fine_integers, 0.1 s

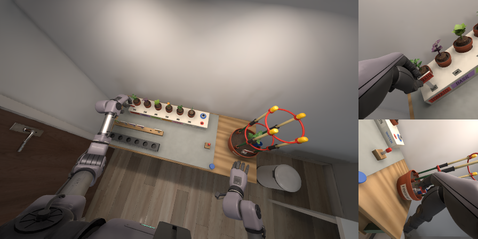R 281 -314 171, 24 -51 -83, 97 11 21, 96, tips 15 -12 123, 26 105 124, 5 106 125, -16 106 122, -40 102 103. L 572 479 147, 13 -2 -99, -99 7 -13, 0, tips 15 -42 123, 21 -54 125, 5 -53 125, -12 -42 56, -28 -39 51. Base. Camera 217 14 923, 38 9 -92, 23 -97 0
28059,-31362,17072,17717,18636,-2868,9600,1502,-1206,12306,2592,10542,12444,500,10633,12532,-1610,10618,12174,-3972,10202,10319,57189,47935,14734,-20831,22324,-1537,0,1474,-4178,12349,2107,-5445,12540,500,-5345,12463,-1169,-4202,5603,-2760,-3949,5108,0,0,0

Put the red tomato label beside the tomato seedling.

28068,-31379,17091,17713,18636,-2868,9600,1499,-1201,12307,2591,10539,12445,500,10631,12533,-1610,10615,12175,-3972,10200,10320,57188,47935,14234,-20829,22336,-1527,0,2197,-8090,9887,1907,-3045,11321,500,-3380,11224,-1156,-4206,5595,-2737,-3956,5101,-10,-15,-4
